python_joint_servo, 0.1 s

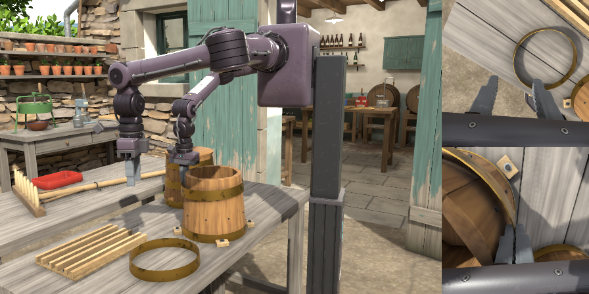R joints 81 -15 -120 66 -61 1 -96, 419 116 182, 3 0 -100, 100 0 3, 1. L joints 112 94 -122 97 -80 -3 -69, 355 530 310, 0 0 -100, 32 -95 0, 44. Torso joints 918. Base. Camera -246 1355 594, 37 -91 -19, -93 -38 -1
right.servo_j([1.409, -0.256, -2.091, 1.145, -1.066, 0.013, -1.683])
right.gripper.move(0.001)
left.servo_j([1.957, 1.645, -2.134, 1.687, -1.395, -0.050, -1.203])
left.gripper.move(0.044)
torso.move(0.918)
base.move(0.000, 0.000, 0.000)

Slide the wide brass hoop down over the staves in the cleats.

right.servo_j([1.377, -0.248, -2.069, 1.132, -1.078, -0.027, -1.706])
right.gripper.move(0.000)
left.servo_j([1.956, 1.644, -2.136, 1.686, -1.392, -0.049, -1.203])
torso.move(0.919)
